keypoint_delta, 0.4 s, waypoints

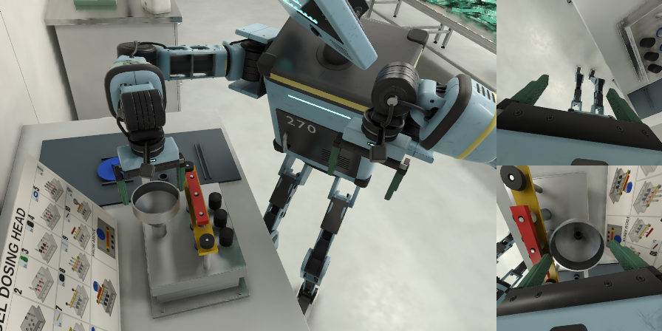R -157 589 572, 1 100 -1, -91 0 -41, 110. L 267 490 542, 1 100 1, -86 0 52, 110. Base. Camera 1612, 6 65 75, 100 -8 0

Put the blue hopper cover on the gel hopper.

R451491576481501490520500508 L500500500 B500500500
